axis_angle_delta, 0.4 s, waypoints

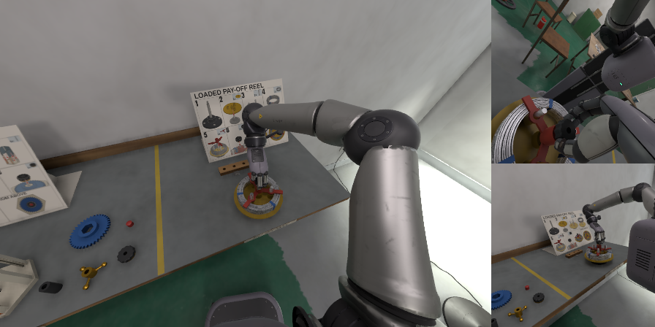R 443 -94 129, 1 0 -100, -100 3 -1, 25, tips 12 20 104, 21 57 105, 5 58 105, -8 36 47. Base. Head -7 47. Camera 131 -10 551, 68 -8 -73, -12 -99 0

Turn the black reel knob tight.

position: 0.0 -0.1 0.0; rotation: 0.00 0.00 -1.00 60.8; gripper: 1.0; thumb: 0.5 2.7 -1.0; index: -0.2 -1.3 -0.4; middle: 0.0 -1.4 -0.6; ring: 0.0 0.1 0.0
base: 0.0 0.0 0.0
